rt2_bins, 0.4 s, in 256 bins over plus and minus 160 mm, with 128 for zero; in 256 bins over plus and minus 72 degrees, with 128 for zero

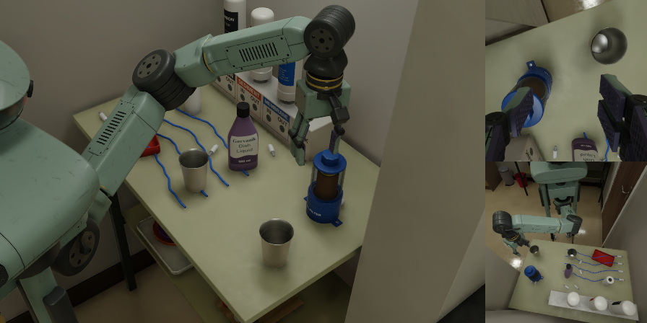R 618 -307 269, -3 -2 -100, -78 62 1, 63. Base. Camera -130 -639 963, 62 41 -67, 56 -83 0

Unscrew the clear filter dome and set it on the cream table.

0 181 131 116 130 126 107 122 128 128 128
